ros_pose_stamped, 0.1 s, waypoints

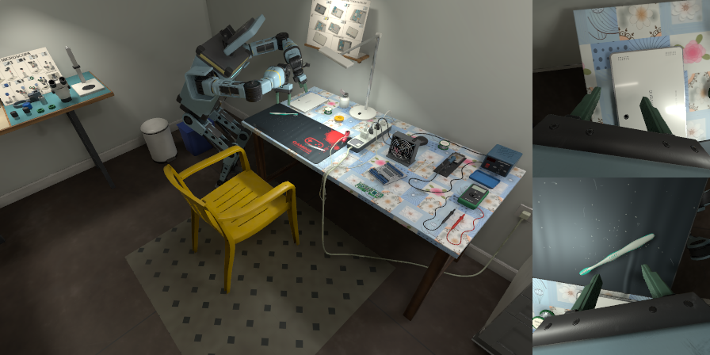R 506 -22 78, 2 -16 -99, -99 15 -5, 70. L 584 207 78, 24 21 -95, 65 -76 -1, 69. Base. Camera 1072 -1734 1035, -29 69 -66, 94 34 -6
right_pose: {position: {x: 0.5060, y: -0.0218, z: 0.0782}, orientation: {x: 0.649, y: -0.757, z: 0.067, w: 0.044}}
right_gripper: {position: 0.0700}
left_pose: {position: {x: 0.5838, y: 0.2073, z: 0.0775}, orientation: {x: -0.926, y: -0.341, z: -0.150, w: 0.060}}
left_gripper: {position: 0.0695}
base: {forward: 0.0000, left: 0.0000, turn_left: 0.000}

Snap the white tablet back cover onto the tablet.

right_pose: {position: {x: 0.4811, y: -0.0518, z: 0.0861}, orientation: {x: 0.703, y: -0.705, z: 0.082, w: 0.057}}
left_pose: {position: {x: 0.5593, y: 0.1983, z: 0.0845}, orientation: {x: -0.938, y: -0.304, z: -0.156, w: 0.059}}
base: {forward: 0.0000, left: -0.0003, turn_left: 0.000}
